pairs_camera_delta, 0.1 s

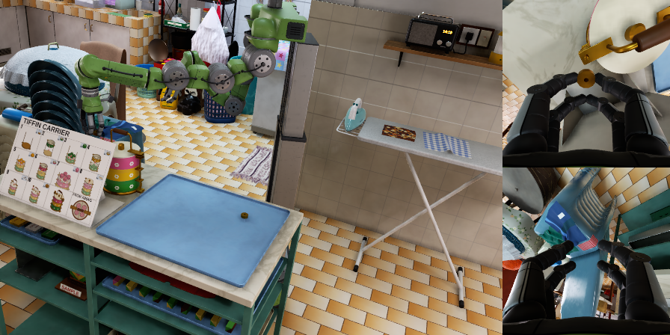R -446 -363 2275, -61 66 44, 36 72 -59, 35, tips 18 -26 147, 18 25 146, -18 25 146, -18 -26 146. L -607 -135 1691, -11 88 46, 64 41 -65, 21, tips 18 18 146, 18 -19 146, -18 -6 143, -18 7 143. Base. Camera 1761, 11 -88 -46

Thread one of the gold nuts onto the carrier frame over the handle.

R: position x=+0 y=+0 z=+0 rotation rx=+0.1 ry=+0.0 rz=+0.0 grip=+1 thumb thumb_x=+0 thumb_y=+0 thumb_z=+0 index index_x=+0 index_y=+0 index_z=+0 middle middle_x=+0 middle_y=+0 middle_z=+0 ring ring_x=+0 ring_y=+0 ring_z=+0 | L: position x=+4 y=+1 z=+5 grip=-15 thumb thumb_x=+0 thumb_y=-11 thumb_z=-4 index index_x=+0 index_y=+16 index_z=-6 middle middle_x=+0 middle_y=+3 middle_z=-1 ring ring_x=+0 ring_y=-3 ring_z=-1 | base forward=+0 left=+0 turn_left=+0.0
